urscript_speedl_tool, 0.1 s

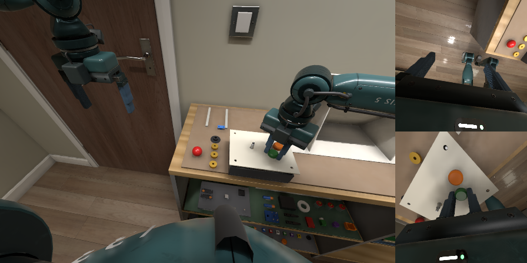R 221 351 279, 0 100 -1, 72 0 -69, 26. L -226 220 324, 0 100 0, 99 0 -16, 110. Base. Camera 437, 0 69 72, 100 0 0

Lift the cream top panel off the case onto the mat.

speedl(in_tool([-0.001, 0.000, -0.092, 0.00, 0.00, 0.00]), a=5) # right
rq_move(255) # right
speedl(in_tool([0.000, 0.000, 0.000, 0.00, 0.00, 0.00]), a=5) # left
rq_move(0) # left
set_base([0.000, 0.000, 0.00])
